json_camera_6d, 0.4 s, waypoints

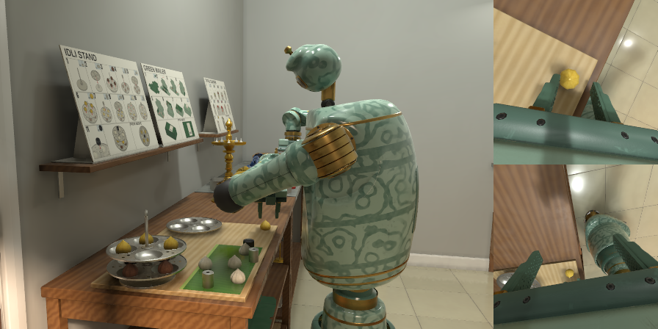R 182 20 1730, -4 100 -3, 99 4 -13, 110. L 77 176 1499, -2 83 55, 100 0 4, 48. Base. Camera 448, 1 -99 -14
{"right": {"position": [0.182, 0.020, 1.730], "rotation": [0.127, 0.033, 0.991, 0.991, 0.040, -0.128], "gripper": 0.110}, "left": {"position": [0.077, 0.176, 1.499], "rotation": [-0.029, -0.555, 0.831, 0.999, 0.003, 0.037], "gripper": 0.048}, "base": [0.000, 0.000, 0.000]}

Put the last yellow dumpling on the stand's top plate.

{"right": {"position": [0.182, 0.020, 1.730], "rotation": [0.127, 0.033, 0.991, 0.991, 0.040, -0.128], "gripper": 0.110}, "left": {"position": [0.066, 0.201, 1.512], "rotation": [-0.030, -0.550, 0.835, 0.999, 0.005, 0.038], "gripper": 0.048}, "base": [0.000, 0.000, 0.000]}
